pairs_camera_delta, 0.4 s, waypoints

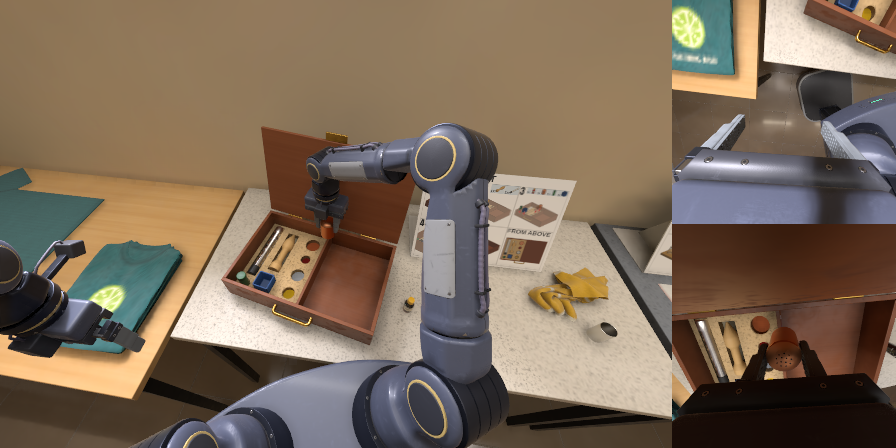R -25 5 787, 0 64 76, 94 27 -23, 44. L -392 195 442, 0 64 77, 99 8 -7, 110. Base. Head -14 50. Camera 766, 0 -64 -77

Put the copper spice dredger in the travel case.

R: position x=-55 y=+17 z=+53 rotation rx=+0.2 ry=-0.2 rz=-0.1 grip=-7 | L: position x=-1 y=+0 z=+0 rotation rx=+0.0 ry=+0.0 rz=+0.0 | base forward=+0 left=+0 turn_left=+0.0 | head pan=+0.1 tilt=+0.0
